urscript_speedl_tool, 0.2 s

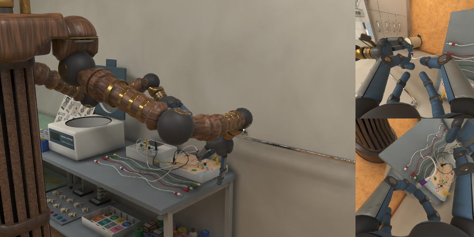R 97 556 1541, -50 73 47, 69 0 73, 0, tips 0 -7 163, 126 0 172, 0 8 163, -125 0 172. L 14 460 1618, 50 71 -49, -86 49 -16, 45, tips 0 32 179, 32 0 179, 0 -32 179, -32 0 179. Base. Camera 755, 0 24 97, 100 1 0

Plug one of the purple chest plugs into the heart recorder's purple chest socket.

speedl(in_tool([0.008, -0.003, -0.014, 0.01, 0.09, 0.00]), a=5) # right
rq_move(255) # right
set_thumb([0.000, 0.005, -0.005]) # right
set_index([-0.009, 0.000, 0.005]) # right
set_middle([0.000, -0.005, -0.010]) # right
set_ring([0.009, 0.000, 0.004]) # right
speedl(in_tool([0.043, -0.052, 0.241, 0.00, 0.00, 0.00]), a=5) # left
rq_move(196) # left
set_thumb([0.000, 0.000, 0.000]) # left
set_index([0.000, 0.000, 0.000]) # left
set_middle([0.000, 0.000, 0.000]) # left
set_ring([0.000, 0.000, 0.000]) # left
set_base([0.000, 0.000, 0.00])
